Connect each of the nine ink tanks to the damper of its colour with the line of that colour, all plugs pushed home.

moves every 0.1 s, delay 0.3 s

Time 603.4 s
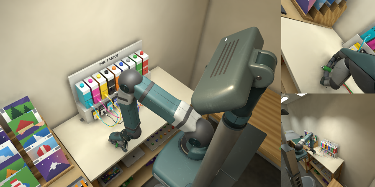C547 R464799425499600500413499549006t517528606i519554607m506543574e488658416

R501502500t501505498m500500497
Rt501504498i501494498m500500497
Rt500503498m500500497
Rm500500497
hold
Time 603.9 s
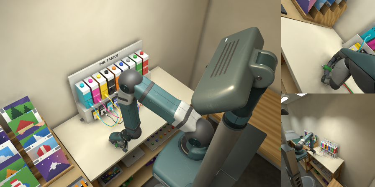C547 R464799425500600500413500549003t518532606i519555607m506544571e488658416

Rm500500497
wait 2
Rm500500497
hold
R499502501499501500500
R497502503498503500500m500501499
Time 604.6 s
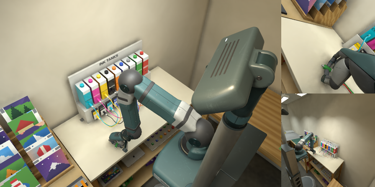C547 R464799425499600500413500549002t518532606i519555607m506544566e488658416

R496502505497505501500
R496502505495508503500
R497502504494511504500
R497502504493513505500
R497503505493514506500
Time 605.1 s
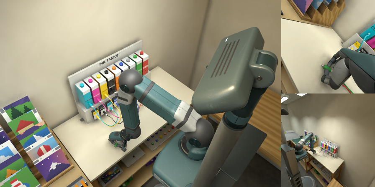C547 R463799425499600498414500551003t518532606i519554607m506544563e488658416

R496503505493514507500
R497502504493513507500
R497503504493513507500
R498503503493513508500
R499503502493512509500
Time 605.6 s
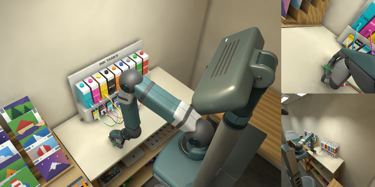C547 R461799427486598487429499570003t518532606i519555608m506545563e489660418

R500503501494511508500
R500503500495509507500
R500503500496507506500
R500503500497505505500
R500503500498503503500
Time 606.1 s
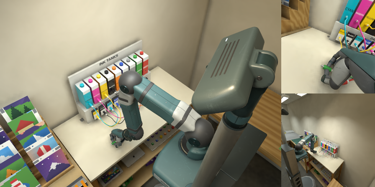C547 R459799428470593480445500584003t518532606i519555608m506545563e488664420

hold
hold
Rt499504498i502492495
Rt499508496i502488493
R500500500t499509496i502487492
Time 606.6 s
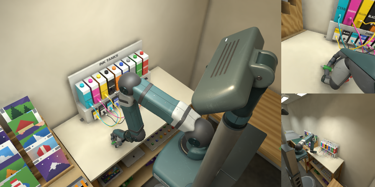C547 R459799428460589479454500589003t518532606i519555608m506545563e487666420

R500497500
R500493500t500508495i501486491
R500490500
R500486500
R500484500
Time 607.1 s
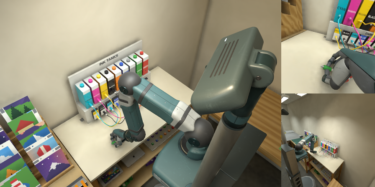C547 R459798428460589479454500589002t517533606i520555608m506545563e488665420

R500485500
R500489500
R500494500
R500498500
hold
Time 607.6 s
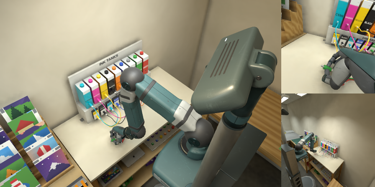C547 R459790428460589479454500589001t517534606i520555608m506545563e490658419

hold
R504497504499503500500
R508495509497505499500
R512492514496507499500
R515489517496509499500
R518487520495511499500
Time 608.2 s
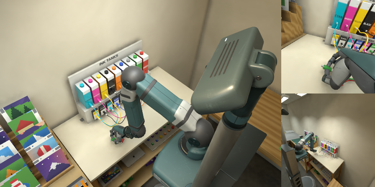C547 R460789428459589479455500589001t517534606i520555608m506545563e491656419

R520485523494513499500
R522484525494514499500
R523483524494513499500
R522481524494513499500t502511494i502485492
R522479525494514499500
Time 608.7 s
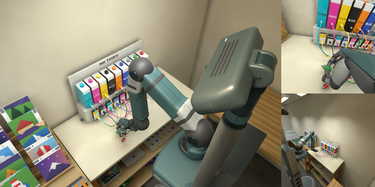C547 R468783438457588479473510596001t517534606i520555608m506545563e500647423

R523478525494514499500
R524477525494514499500
R524477525494514499500
R524478525494514499500
R523480526494515500500
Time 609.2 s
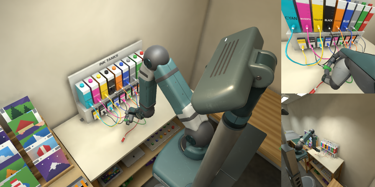C547 R480772451453586481498521598002t518534606i519555609m506545563e515635425

R523482527494515500500
R523485527494514500500
R523488528494514500500
R523492529494514500500
R523496531495514500500
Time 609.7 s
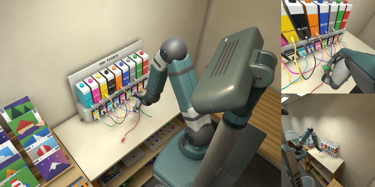C547 R492760464448584484525533591002t518534607i519555609m506545563e529625422

R523498533495514500500
R523498535494515500500
R522499537494515501500
R521499540494514501500
R520499542494513500500
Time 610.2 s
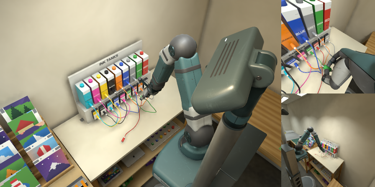C547 R503756480444582490548542577002t518534607i519555609m506545563e537624424

R517499543495513501500
R510500543495511501500
R502502541495508500500
R495507534497504500500
R491511526499502500500
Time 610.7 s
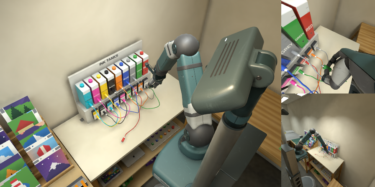C547 R513756502441580496565551556002t518534607i519555609m506545563e541630433

R491511518
R492509511500500500500
R496505505
R499501502
hold
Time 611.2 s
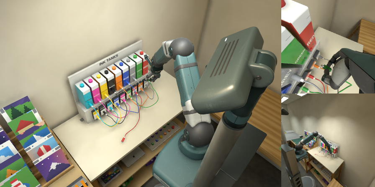C547 R511760519440580496569554548002t518534607i519555609m506545563e540641443

hold
R496500507500496499500
R491500514500493498500
R488500516500495499500
R487500515
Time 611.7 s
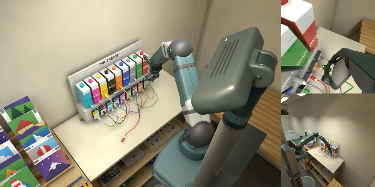C547 R510761520440580496569554548002t518534607i519555609m506545563e539642445

R488501512
R490501510
R493500509500500500500
R495500506
R497499503
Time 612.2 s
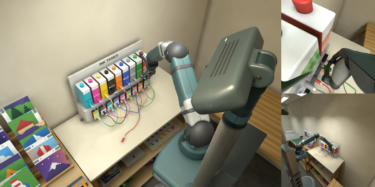C547 R504761528441581491566554553002t518534607i519555609m506545563e536648448

R499497502
R499496502
R499495502
R498495501
R498495502
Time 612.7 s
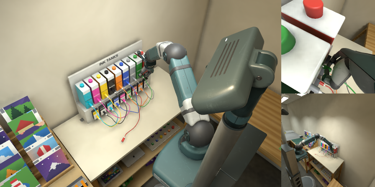C547 R502761531441580491566554552001t518534606i519555609m506545563e535651449

hold
hold
hold
R500498501
hold
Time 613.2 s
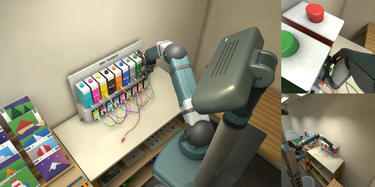C547 R502759531441580491566554552001t517534606i519555609m506545563e535650449

Rt502514492i504481487
R499500501t503522485i506475478
R498501501t504524483i507474476
R498501501t504525483i507473476
R498501502
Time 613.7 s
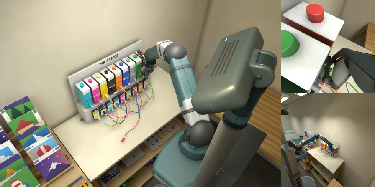C547 R502759531441580491566554552001t517534606i519555610m506545563e535650449

R498500503501502501500
R498500503502504502500
R497499503502505502500
R496499503501504502500
R497499503501504502500
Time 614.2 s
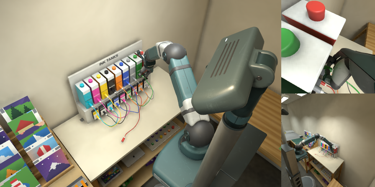C547 R501760531441580492566554552000t516535606i519555609m506545563e535651449

R497498503502504502500
hold
hold
hold
hold
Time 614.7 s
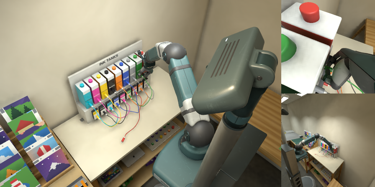C547 R500760532437578499568555548000t515535606i519555609m506545563e535650449

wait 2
Rt507524485i507474478
R499499502500500500500t503512493i503485491
R500501501t500499500i500499500
Rt500498500i500502500
R500501500t500495501i500504499
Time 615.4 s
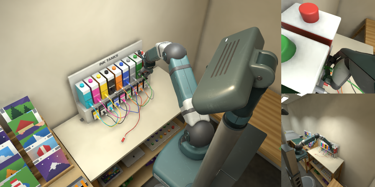C547 R500760532437578499569555547000t515535606i519555609m506545563e535650449

R504502495502498500500t501494501i499508498m500499503
R508502491504496499500t502494501i499507498m500500506
R510501488505495499500t502498499i499504499m500500506
R510501489504495499500t502503499i500499500m500500506
R506501494i500499500m500499505
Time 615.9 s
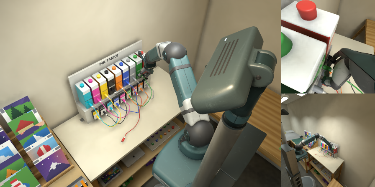C547 R501761531438578500568554550009t515529607i518561608m506544565e535649448

R502500498501499500500i500499500m500500502
Rm500500502
Rm500500502
Rt500503500i501495500
Rt500504500
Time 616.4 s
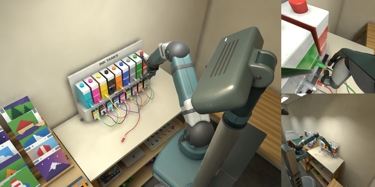C547 R504762527438579500565551556008t518531606i518563608m506544572e537645446

Ri501495500
Rt500503500i500495500
Ri500495500
Rt500502500i500495500
Rt500497500i501495499
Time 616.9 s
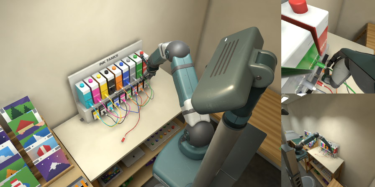C547 R504761527438579501565551556001t518535606i519558608m506543574e537645446

Ri501495499
Ri501495499
Ri501495499
Rt500502499i500499499
Rt500506498i500497497m500500497
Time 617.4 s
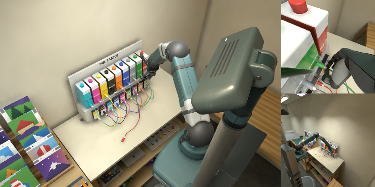C547 R505761527438579501565551556000t518534606i519551608m506543574e537645446

hold
Rm500500497
Ri501496498m500500497
Rm500500497
Rt500504499m500500497
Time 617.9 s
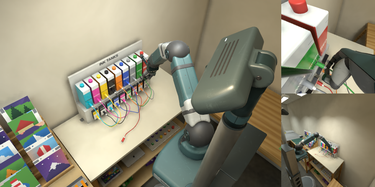C547 R504761527438579501565551556000t518535606i519550607m506543571e537645446

Rm500500497
Rt500505498m500500497
Rt501506497i501494496m500500497
R499498501t500509496i501492495m500500497
R499496502t501510495i501491494m500501498
R498496504t501510495i501490494m500501498
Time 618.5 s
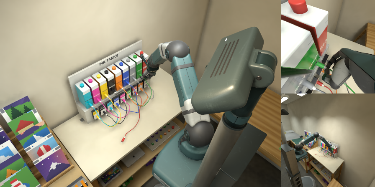C547 R504761527438579501565551556000t518535606i520550608m506544567e537645446

R496498505t501512494i501489492
R494499507t501513493i502488491m500501499
R493499508t502514492i503486490
R492499509500500500500t503515492
R492499510
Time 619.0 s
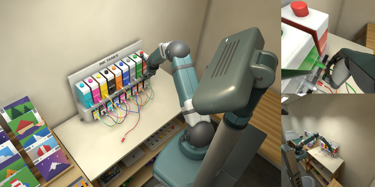C547 R504760527438579500565551556000t517536606i519550607m507545563e537645446

R491498511t505514493
R491497511
R491497511
hold
R490497511
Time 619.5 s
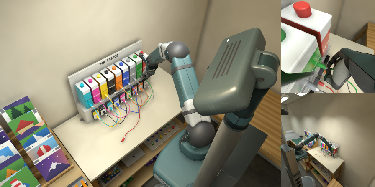C547 R503760529438579500566552555000t514538604i520550607m506545563e536647447

hold
R492497511t506513494
R497498506t505507497i502492495m500500502
R502499501t504497500i499506499m500499506
R503499500t503490502i498515500m500497508
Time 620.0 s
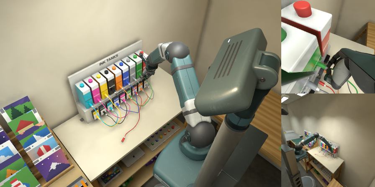C547 R503761528438578500566552555000t514538604i519551607m507545563e536647447

Rt503488503i498516501m500499508
Rt502489503i498513501
R503499500t501496501i499505501m500501504
R506491499i500501500
R509483496501500499500i500499500
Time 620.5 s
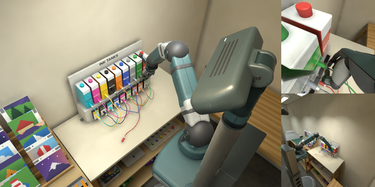C547 R503760528438579501565551556008t517530606i518563607m507543570e536646446

R508479488502496499500
R504480480502492498500
R498487473503488497500
R494494469504486496500
R491500467504484496500
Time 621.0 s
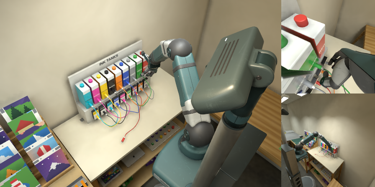C547 R507754526439579501565549558015t518526607i517567608m507544574e539640443

R490503467504484495500
R489505468504484495500
R488506469504484496500
R487508468504484496500
R487509468504483496500
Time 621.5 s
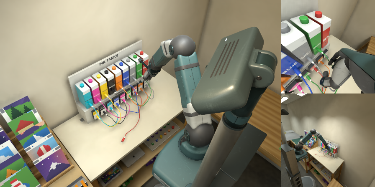C547 R504751509446584491550540577015t518526607i517567608m507544574e538631434

R486510469504483496500
R486511470505483496500
R486512470505483496500
R487512470504484496500
R487512470504484496500
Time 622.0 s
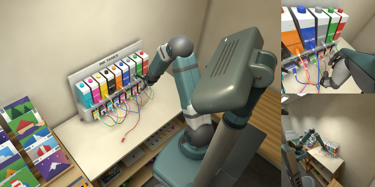C547 R498756492458589484526529592015t518526607i517567608m507544574e535628429

R486512470505483496500
R486513470505483496500
R487513471505484497500
R487514471505484497500
R487514472505483497500
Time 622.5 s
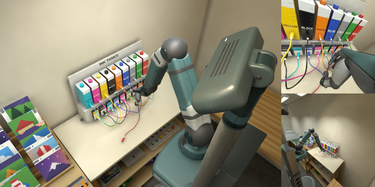C547 R492763476471594481497519598015t518526607i517567608m507544574e529628427

R487514472505483497500
R487515472505483497500
R487516472505484497500
R487516473505484497500
R487517473506484497500
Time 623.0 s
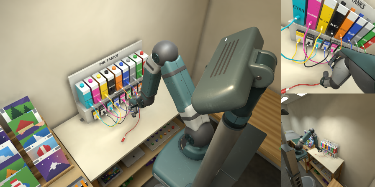C547 R486771461484597484467510594015t518526607i517567608m507544574e520632426

R488518473506484498500
R489519474506484498500
R489520476505485498500
R491519480504488498500
R493517485503491499500
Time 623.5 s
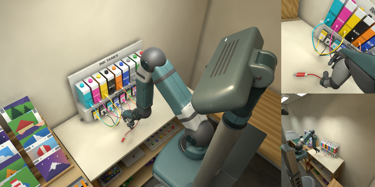C547 R480780447493599491440503580015t518526607i517567608m507544574e509639425

R496514490502495500500
R498511495501498500500
R498506498500499500500
hold
hold
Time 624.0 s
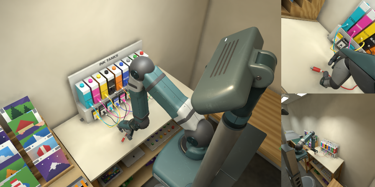C547 R476790438498600497425500566015t518526607i517567608m507544574e499649424

hold
R499506495500499500500
R497513490500497500500
R496515490500497500500
R497513493
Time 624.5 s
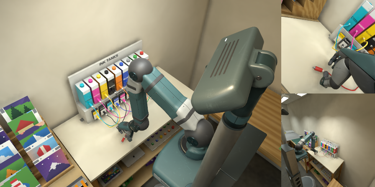C547 R475792437498600497425500566015t518526607i517567608m507544574e498651424

R498510495500499500500
R499506497500499500500
R499503499
hold
hold
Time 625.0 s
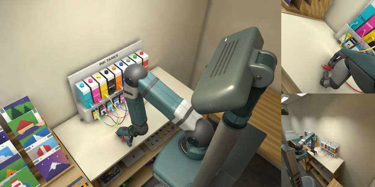C547 R474798433498600497422500562015t518526607i517567608m507544574e494658424

R500500500t500505499i501495500
Rt500505500
hold
Ri500495500
Rt500501500i500495500
Rt500502500i500495500
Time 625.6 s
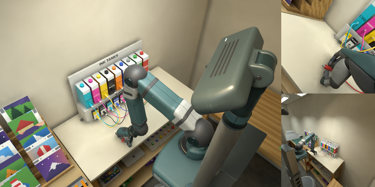C547 R474799433498600497422500562010t518530606i518564608m507544574e493659424

Rt500503500i501495500
Rt500500499i500499500
Rt500501499i500498499m500500499
Rt501503497i501497497m500500497
Rt501505497i501495497
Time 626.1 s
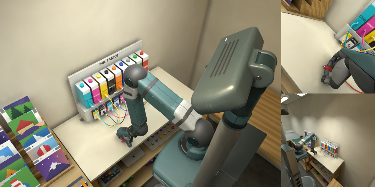C547 R474799433498600497422500562004t518532607i518558608m507544574e493658424

Rm500500497
Rt500504498i501494498m500500497
Rt500504499m500500497
Rm500500497
Rm500500497
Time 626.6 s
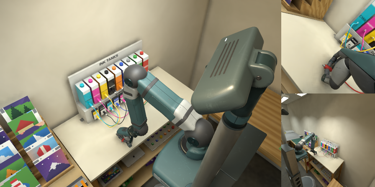C547 R474799433498600497422500562002t518534605i519557607m507544571e493659424

hold
Rm500500497
hold
Rm500500497
hold
R500500501499502501500
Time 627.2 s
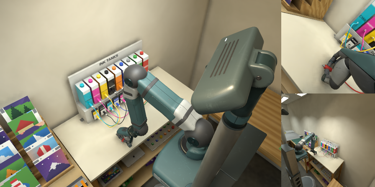C547 R474799433498600497422500562002t518534606i519557608m507544566e493659424

R500500502498505502500
R500500503496508504500
R500500503494511505500
R500500502493513506500
R501500502493514508500
R501501503494514509500
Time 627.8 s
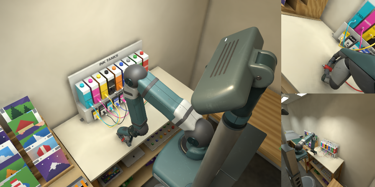C547 R474799433494600494427500568002t518534606i519557608m507544563e493659425

R501501503494514509500
R501500502494514509500
R501500501494513510500
R500501500495511509500
R500501500497508508500
